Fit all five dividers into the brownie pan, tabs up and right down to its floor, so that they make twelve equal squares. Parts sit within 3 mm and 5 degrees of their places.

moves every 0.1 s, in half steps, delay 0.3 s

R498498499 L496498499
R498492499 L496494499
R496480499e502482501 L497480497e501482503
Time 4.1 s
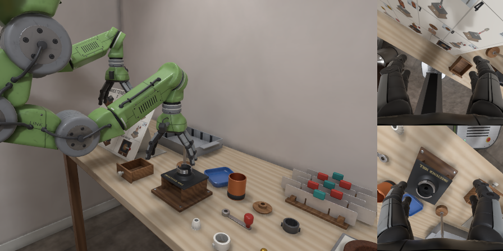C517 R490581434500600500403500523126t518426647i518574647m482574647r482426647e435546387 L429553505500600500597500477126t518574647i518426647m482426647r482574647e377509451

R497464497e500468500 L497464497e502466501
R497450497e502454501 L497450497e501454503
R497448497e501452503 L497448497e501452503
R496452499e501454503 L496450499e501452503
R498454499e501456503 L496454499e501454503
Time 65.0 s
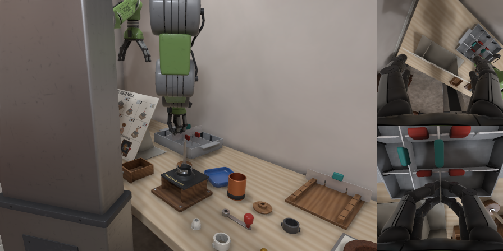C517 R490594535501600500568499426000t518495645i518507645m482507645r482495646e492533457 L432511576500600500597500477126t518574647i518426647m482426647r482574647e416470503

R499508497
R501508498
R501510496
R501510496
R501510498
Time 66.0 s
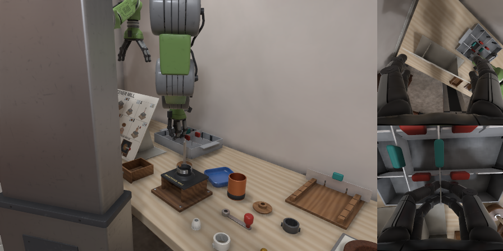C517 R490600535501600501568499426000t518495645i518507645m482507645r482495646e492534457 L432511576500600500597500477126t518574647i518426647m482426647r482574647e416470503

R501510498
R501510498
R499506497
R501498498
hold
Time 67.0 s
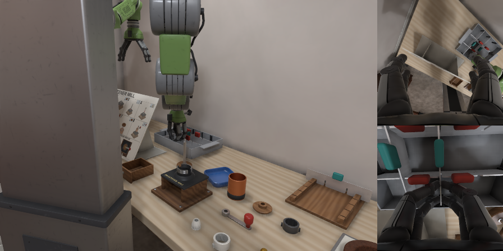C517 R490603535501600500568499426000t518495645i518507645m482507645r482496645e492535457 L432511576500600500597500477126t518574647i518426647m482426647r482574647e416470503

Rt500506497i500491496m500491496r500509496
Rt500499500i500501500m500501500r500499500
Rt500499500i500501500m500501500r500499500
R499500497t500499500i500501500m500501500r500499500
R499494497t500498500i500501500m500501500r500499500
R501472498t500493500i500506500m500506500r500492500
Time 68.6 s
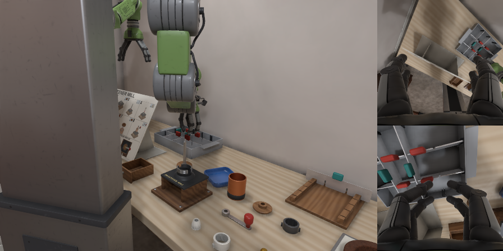C517 R510588522501600501549501413027t518479647i518522646m482521647r482479646e499536445 L433511576500600500597500477126t518574647i518426647m482426647r482574647e416470504

R593500439498532499500
R593500439498532499500
R593500439498532499500
R590498440498532499500
R590500440498532499500
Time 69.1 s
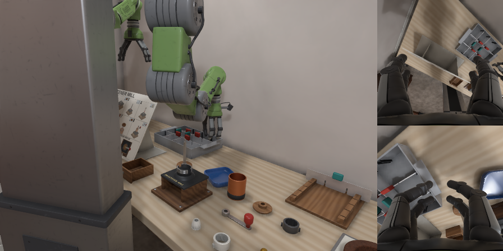C517 R534588507500600501522500402027t518479647i518522646m482521647r482479646e506539435 L432511576500600500597500477126t518574647i518426647m482426647r482574647e416470504

R590500440499532497500
R590500440501530498500
R590498440500530500500
R590498440498530499500
R590498440499532497500
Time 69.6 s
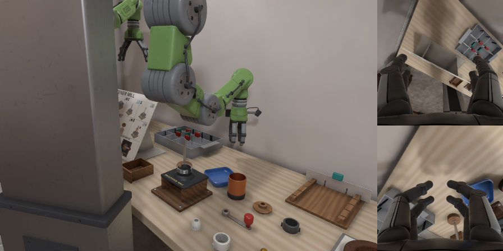C517 R559588491500600501493501400027t518479647i518522646m482521647r482479646e513539430 L433511576500600500597500477126t518574647i518426647m482426647r482574647e416470504

R589498440499532497500
R589498440500530500500
R590496442501530498500
R588498441499532497500
R588498441499532497500
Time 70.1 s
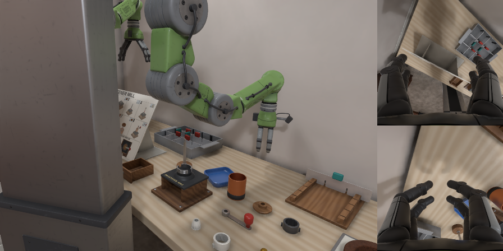C517 R583588475500600500465500406027t518479647i518522646m482521647r482479646e523538428 L433511576500600500597500477126t518574647i518426647m482426647r482574647e416470504

R588498441501530498500
R585498443501530498500
R577498448500526500500
R566502455501522498500
R550508466499518497500
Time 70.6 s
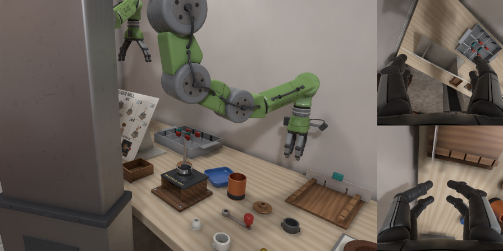C517 R607588460500600500440500420027t518479647i518522646m482521647r482479646e538533426 L433511576500600500597500477126t518574647i518426647m482426647r482574647e416470504

R534514476499514497500
R515510488
R501502496
R496498499501500498500
hold
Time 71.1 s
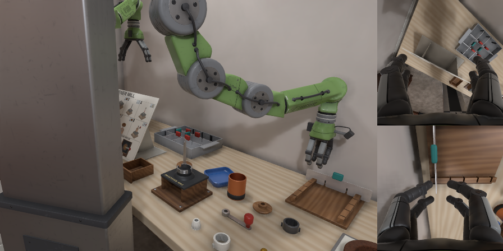C517 R620591452499600500428500430027t518479647i518522646m482521647r482479646e548530425 L433511576500600500597500477126t518574647i518426647m482426647r482574647e415470504

R496502499503500499500t500503500i500498500m500497500r500502500
R499518502509500493500t500505500i500496500m500494500r500504500
R501536504514502484500r500504500
R501540504511502487500t500505500i500496500m500494500r500504500
R501534504t500505500i500496500m500494500r500504500
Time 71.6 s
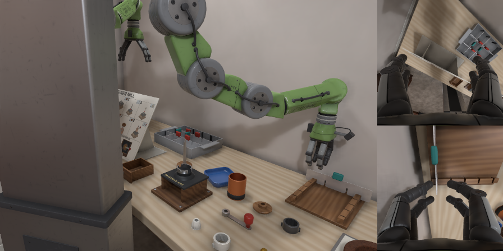C517 R620593453502600503429503430023t518481647i518520646m482519647r482480646e546532424 L433511576500600500597500477126t518574647i518426647m482426647r482574647e416470504

R503524503t500505500i500496500m500494499r500504500
R501516503t500505500i500496500m500494499r500504500
R502506501t500505500i500496500m500495500r500504500
R498502499t500505500i500496500m500496500r500504500
Rt500505500i500496500m500496500r500504500
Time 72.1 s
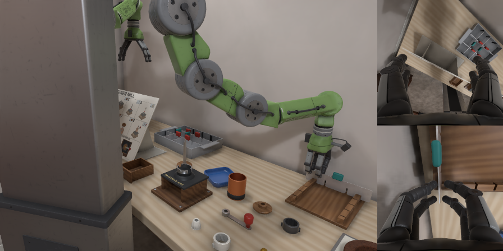C517 R621601454507599507428510431009t518489647i518514646m482510646r482486646e544536423 L433511576500600500597500477126t518574647i518426647m482426647r482574647e416470504

Rt500499500i500496500m500500499r500504500
Ri500496500m500500499r500505500
Rt500499499i500496500r500505500
R498498499i500495500r500499500
Rt500507497i500492496m500491496r500509495
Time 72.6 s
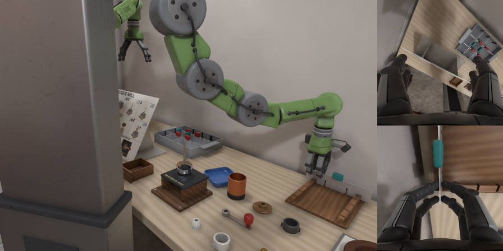C517 R622602454508599507428511431002t518491647i518509646m482508646r482491647e544536423 L433511576500600500597500477126t518574647i518426647m482426647r482574647e416470504

Rt500518491i500476486m500475487r500525485
Rt500528483i500464473m500464475r500538473
R498494499t500528482i500462471m500462472r500539471
R498476499
R498454499500500500500r500538472
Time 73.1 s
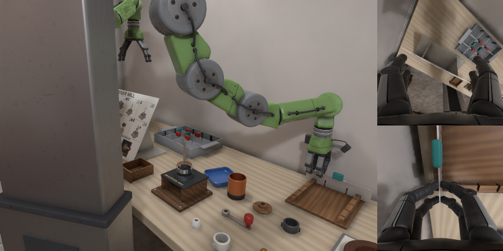C517 R622602455508599507428510431000t518494646i518506646m482506645r482494646e544536423 L433511576500600500597500477126t518574647i518426647m482426647r482574647e416470504

R497436497
R494424500499498502500
R473426512497492501500
R448436527497482501500
R426460538497472501500
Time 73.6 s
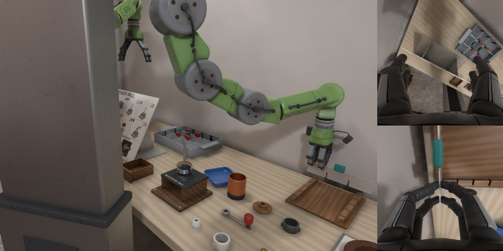C517 R621590455507599507429510431000t518494645i518506645m482506645r482494645e544533423 L433511576500600500597500477126t518574647i518426647m482426647r482574647e416470504

R412480548497468503500
R407496550497466503500
R407498550499466502500
R407500550499466502500
R407500550497466503500
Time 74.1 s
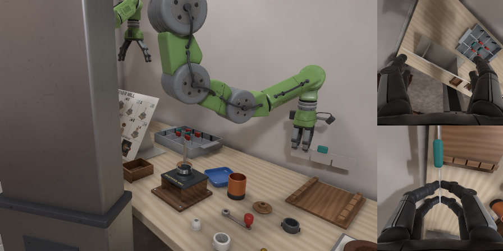C517 R603581465505600507447508416000t518494645i518506645m482506645r482494645e533535425 L433511576500600500597500477126t518574647i518426647m482426647r482574647e415470504

R407500550497466503500
R407498550499464502500
R407498548499464502500
R409498549499466502500
R409498549497466501500
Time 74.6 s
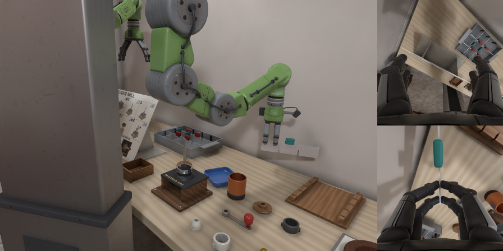C517 R579581479502600506475506403000t518494645i518506645m482506645r482494645e520538427 L433511576500600500597500477126t518574647i518426647m482426647r482574647e416470504

R407500550497466501500
R407500550500466500500
R409498549500468500500
R409496549499468502500
R409498549497466501500
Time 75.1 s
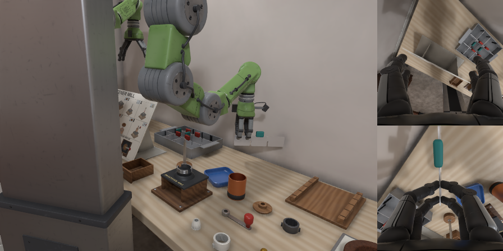C517 R554581492500600505507505400000t518494645i518506645m482506645r482494645e511538428 L433511576500600500597500477126t518574647i518426647m482426647r482574647e416470504

R412500548498466499500
R409498549500466500500
R409498549500466500500
R409498549500466500500
R412498548500468500500
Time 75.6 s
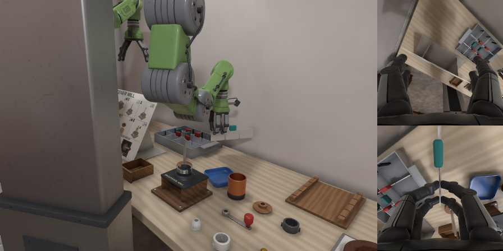C517 R531581506500600502537502407000t518494645i518506645m482506645r482494645e505537434 L433511576500600500597500477126t518574647i518426647m482426647r482574647e416470504

R415498545500470500500
R423500539500472500500t500527482i500463472m500463472r500537473
R435504535500476500500
R456516523500484500500
R477522511500490500500
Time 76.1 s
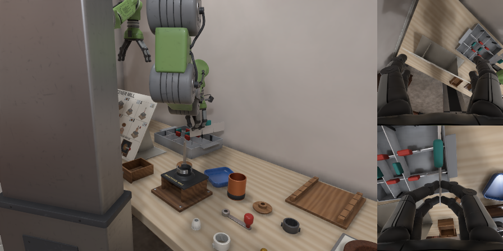C517 R508582519500600501562501422000t518494645i518506645m482506645r482494645e499535443 L432511576500600500597500477126t518574647i518426647m482426647r482574647e416470503

R491516501
R498504499
hold
hold
hold
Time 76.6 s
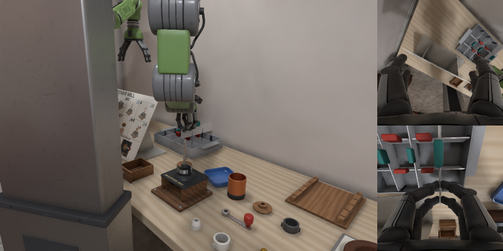C517 R501586522500600500569500427000t518494645i518506645m482506645r482494645e496535446 L432511576500600500597500477126t518574647i518426647m482426647r482574647e416470503

hold
R503500497
hold
hold
R501498496
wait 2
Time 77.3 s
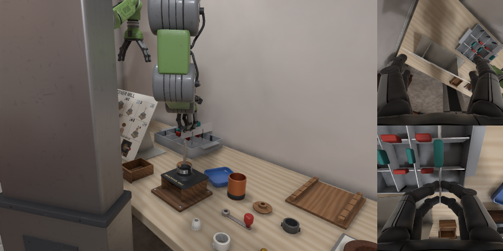C517 R502586522500600500568500427000t518494645i518506645m482506645r482494645e497535446 L432511576500600500597500477126t518574647i518426647m482426647r482574647e416470503

R499500497502500501500
R499506496504500501500
R502510494505498504500
R502510494505498504500
R499508496505500504500
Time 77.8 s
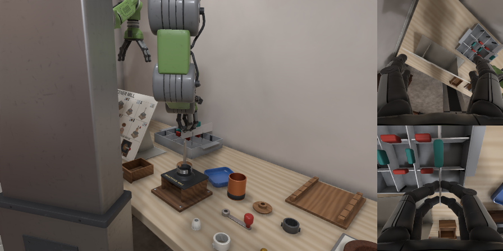C517 R501586522500600501568501427000t518494645i518506645m482506645r482494645e497536445 L432511576500600500597500477126t518574647i518426647m482426647r482574647e416470503

R499508496505500504500
R501508496
R501510498
R498510499
R499510497m500462471r500537474
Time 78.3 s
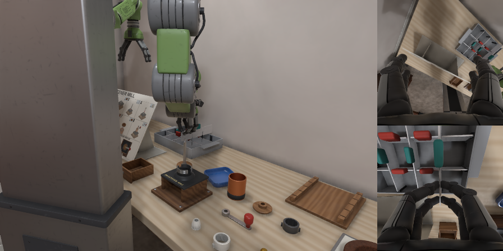C517 R502589522496600505569506428000t518494645i518506645m482506645r482494645e497539442 L432511576500600500597500477126t518574647i518426647m482426647r482574647e416470503

R499510497
R501510498
R501508498
R501510496
R499510496
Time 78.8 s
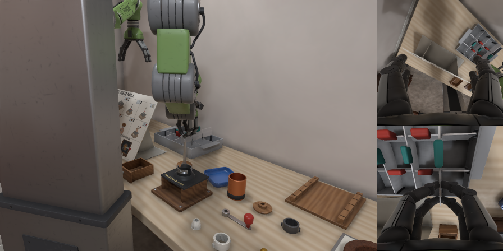C517 R502592522496600505569506428000t518494645i518506645m482505645r482494645e497540442 L432511576500600500597500477126t518574647i518426647m482426647r482574647e416470503

R499510497
R499510497
R501510498
R501510498
R501510498
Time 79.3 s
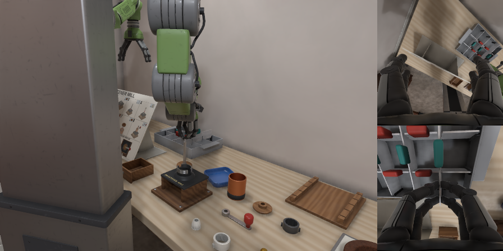C517 R502595522496600505569506428000t518494645i518506645m482505645r482494645e497541442 L432511576500600500597500477126t518574647i518426647m482426647r482574647e416470503

R499508497
R499508497
R499510497
R501510498
R501510498
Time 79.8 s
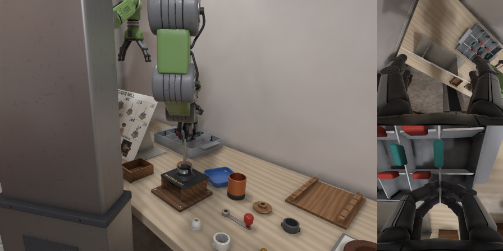C517 R502599522496600505569506428000t518494645i518506645m482505645r482494645e497541441 L432511576500600500597500477126t518574647i518426647m482426647r482574647e416470503

R501508498
R501508498
R501510498
R499510496
R499508496
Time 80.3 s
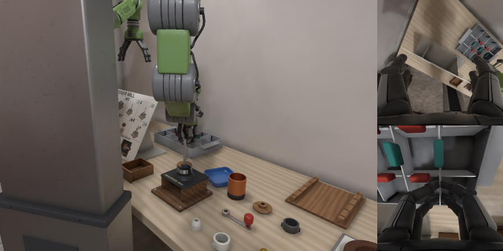C517 R502602522496600505569506428000t518494645i518506645m482505645r482494645e497542441 L432511576500600500597500477126t518574647i518426647m482426647r482574647e416470503

hold
R501498498
hold
hold
hold
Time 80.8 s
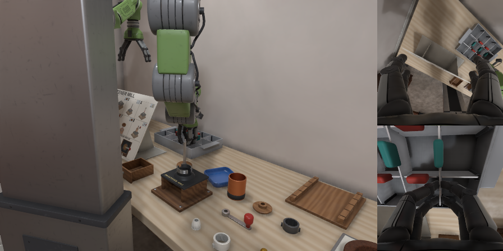C517 R502603522496600505569506428000t518494645i518506645m482505645r482494645e497543441 L432511576500600500597500477126t518574647i518426647m482426647r482574647e416470504

hold
Rt500528481i500463473m500462470r500536475
Rt500523486i500469480m500468478r500530481
R499500497t500509495i500487494m500486493r500513494
Rt500499500i500500501m500500501r500500501
Rt500499500i500501500m500501500r500499500
Rt500499500i500501500m500501500r500499500
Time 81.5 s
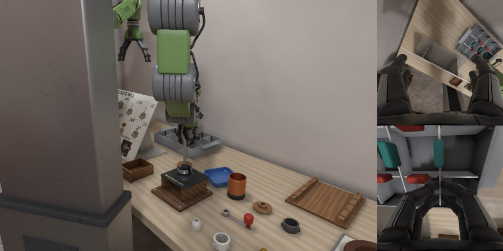C517 R502603522496600505569506428000t518494645i518506646m482506645r482493646e497543441 L432511576500600500597500477126t518574647i518426647m482426647r482574647e416470503

Rt500499499i500502499m500502499r500499499
R501496498t500495499i500505499m500505499r500495499
R501478498498500499500t500487501i500513500m500513501r500487500
R499458497t500483501i500517500m500517501r500483500
R499442497499500497500t500482501i500519501m500519501r500481501
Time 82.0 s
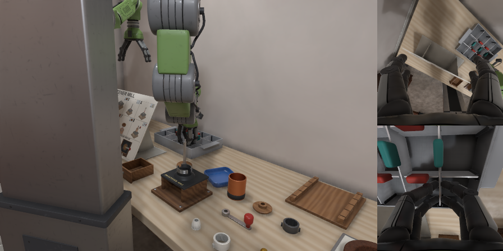C517 R502603522496600505569506428004t518490645i518510646m482509645r482490646e497543441 L432511576500600500597500477126t518574647i518426647m482426647r482574647e416470504

R499430497497500497500t500487501i500514501m500514501
R499418497t500493500
R499412497496500499500m500504500
R498416499496500499500r500498500
R498424499497500497500
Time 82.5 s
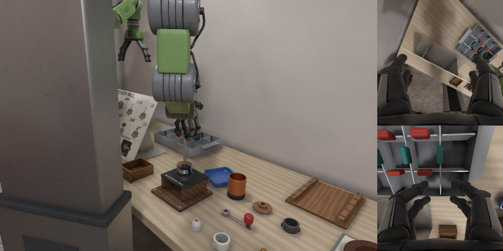C517 R502588522498600503569504428048t518468647i518532647m482531647r482469647e497537443 L432511576500600500597500477126t518574647i518426647m482426647r482574647e416470503

R500438500495500496500
R501450498
R501470498
hold
R501498498
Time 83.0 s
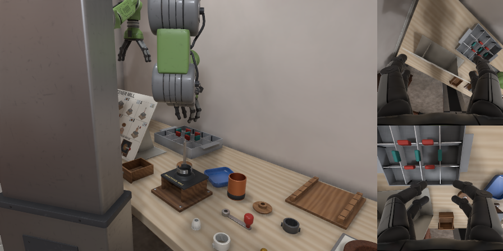C517 R502569522500600501569500428050t518467646i518533647m482533646r482467647e497528447 L432511576500600500597500477126t518574647i518426647m482426647r482574647e416470503

hold
hold
hold
hold
hold
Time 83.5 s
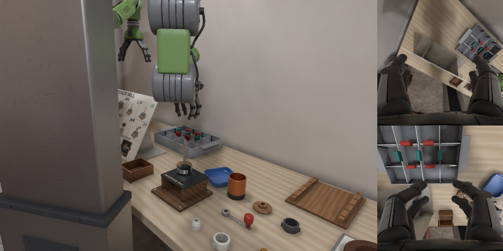C517 R502568522500600500569500428050t518467646i518533647m482533646r482467647e497527447 L432511576500600500597500477126t518574647i518426647m482426647r482574647e416470503

hold
hold
hold
hold
hold
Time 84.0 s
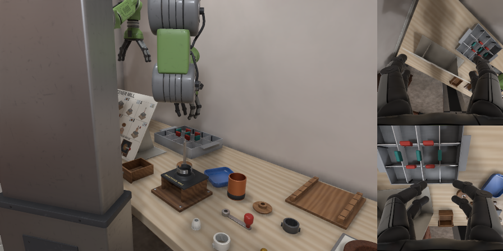C517 R502568522500600500569500428050t518467646i518533647m482533646r482467647e497527447 L432511576500600500597500477126t518574647i518426647m482426647r482574647e416470503

done
